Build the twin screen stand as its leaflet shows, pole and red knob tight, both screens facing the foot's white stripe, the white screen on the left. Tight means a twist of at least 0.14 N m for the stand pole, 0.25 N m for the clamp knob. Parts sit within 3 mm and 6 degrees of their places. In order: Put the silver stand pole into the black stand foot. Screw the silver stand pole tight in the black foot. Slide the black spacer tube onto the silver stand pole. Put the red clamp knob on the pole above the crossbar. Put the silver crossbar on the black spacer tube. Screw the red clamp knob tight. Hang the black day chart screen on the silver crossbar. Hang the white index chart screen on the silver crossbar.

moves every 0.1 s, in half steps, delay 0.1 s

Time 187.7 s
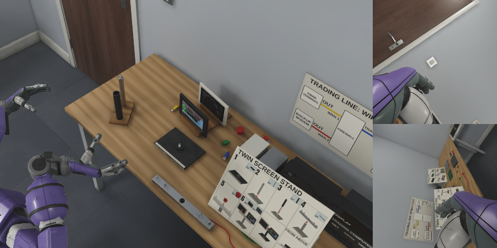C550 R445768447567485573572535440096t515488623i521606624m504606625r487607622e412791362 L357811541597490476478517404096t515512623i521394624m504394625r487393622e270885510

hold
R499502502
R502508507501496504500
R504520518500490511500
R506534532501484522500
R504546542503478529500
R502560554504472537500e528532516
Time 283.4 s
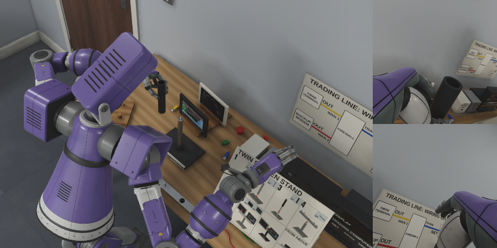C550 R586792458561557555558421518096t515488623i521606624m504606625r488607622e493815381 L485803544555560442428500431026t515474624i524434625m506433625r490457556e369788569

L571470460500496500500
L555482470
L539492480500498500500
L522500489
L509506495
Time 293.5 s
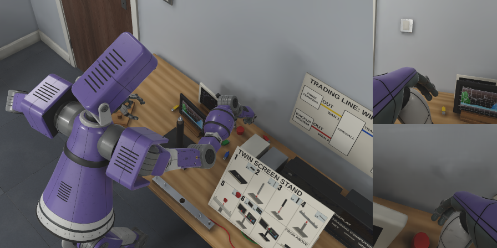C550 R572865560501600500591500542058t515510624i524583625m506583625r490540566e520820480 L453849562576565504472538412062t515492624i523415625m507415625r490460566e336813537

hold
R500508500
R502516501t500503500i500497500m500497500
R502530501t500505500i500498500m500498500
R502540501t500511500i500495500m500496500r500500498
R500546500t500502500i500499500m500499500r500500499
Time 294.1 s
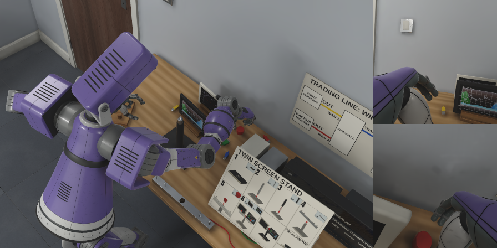C550 R572869560500600500591500542053t515514624i524581625m506581625r490540566e519821480 L453849562576565504472538412062t515492624i523415625m507415625r490460566e336813537

R500542500t500501500i500498500m501498500r500500501
R500530500t500504500i500493500m501493500r500500501
R500518500t500511500i500488500m500488500
Ri500489500m500488500
R502502501t500504499i500498499m500498499
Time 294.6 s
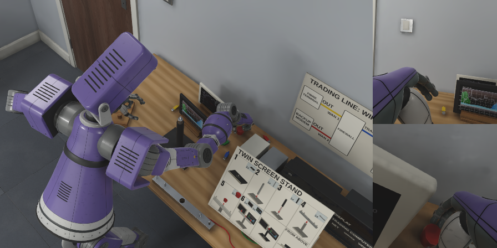C550 R572877560500600500591500542034t515523624i524571626m506571625r490540566e517821482 L453849562576565504472538412062t515492624i523415625m507415625r490460566e336813537

Rt501510498i499496499m500498499r500500497
Rt502518495i499494498m500495497
Ri499492499r500500497
Rt502517496i499489498m499491498r500500497
Rt501516496
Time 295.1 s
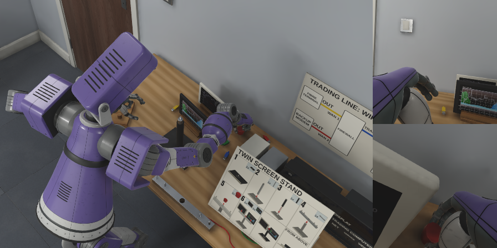C550 R572877560501600500591500542031t515526624i524572625m507571625r490540563e517821482 L453849562576565504472538412062t515492624i523415625m507415625r490460566e336813537

Rr500500497
Rr500501497
R500494500
R500484500r500501497
R500470500
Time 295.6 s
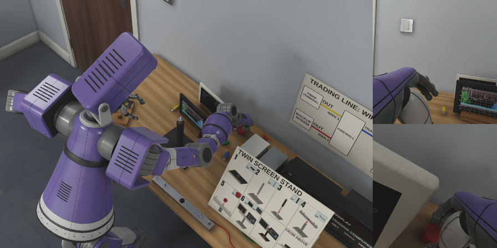C550 R572877560501600500591500542030t515525624i524571625m506570625r490541558e518821481 L453849562576565504472538412062t515492624i523415625m507415625r490460566e336813537

R500456500
R500442500r500501499
R500436500e519486492
R500444500
R500460500499498502500
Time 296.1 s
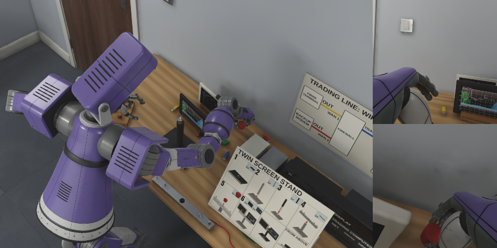C550 R572864560501600500591499542030t515525624i524571625m506570625r490542556e521819479 L453849562576565504472538412062t515492624i523415625m507415625r490460566e336813537

R500480500
R500490500
hold
R500500500
Li500499500
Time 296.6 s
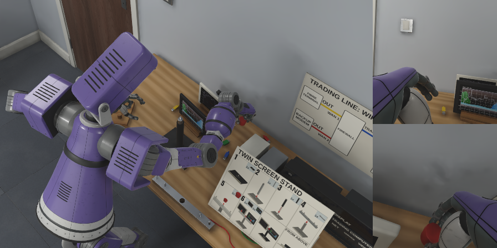C550 R572860560500600499591500542030t515525624i524571625m506570625r490543556e522818480 L453849562576565504472538412062t515492624i523415625m507415625r490460566e336813537

Lt500502500i500496500m500498500r500501501
Lt500508501i499491501m499493501r500502514
Lt500515500i498484500m498486501r498490539
Lt500517499i498485499m498483500r497453553
Lt500512498m498486499r496436539
Li499496499r499452516
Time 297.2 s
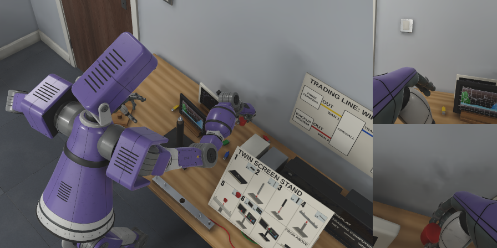C550 R572860560500600499591500542030t515525624i524571625m506570625r490543556e522818480 L453849562576565504472538412096t515511624i521396625m504397626r487421622e336813537

Lr501475500
Lr501489498
R500498500 Lt500497501i500503501m500503500r501499499
R499492502 L502504501498502499500t500491501i500508501m500508500r500509499
R499482504 L504506501496506499500t500489501i500511500m500512500r500511500
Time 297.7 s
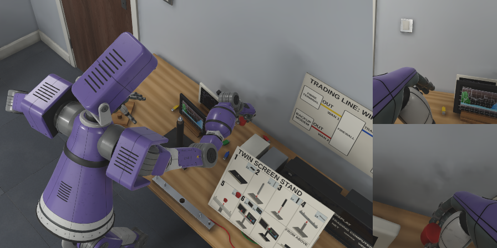C550 R572859560500600499591500542030t515525624i524571625m506570625r490543556e522818480 L453849562576564503472538412095t515508624i521400626m504397625r488400622e336813537

R498466509 L507510501493512499500t500488500m500512500r500511500
R497448513500498500500 L510516500490520500500t500489500i500504498m500512500r500512500
R495428519500496500500 L514524501487526500500t500488500i500506499m500512500r500512500
R495410525500494500500 L518526500484530500500t500494500i500512500m500510500r500505500
R493400528500494500500 L521526494483530502500t500495500i500506500m500505500r500504500
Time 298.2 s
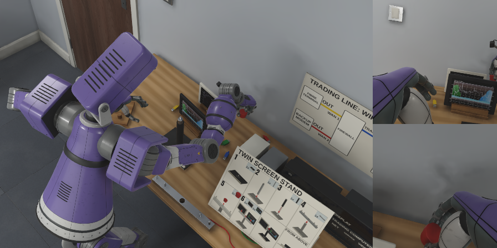C550 R571845564500600500590500545030t515525624i524571625m506570625r490543556e523813484 L457854561575564483456530415060t515491624i521414625m504417625r488417622e338811541

R493396528500494500500 L524526483483528502500t500496500i500505500m500503500
R495398519500492500500 L528522466486524504500
R501400506500488500500 L533516447491518508500t500489499i500507500m500504499
R507406485500482500500 L538510425494512513500t500499500i500501500m500501500
R512414466499478502500 L539508408496506517500e544504531
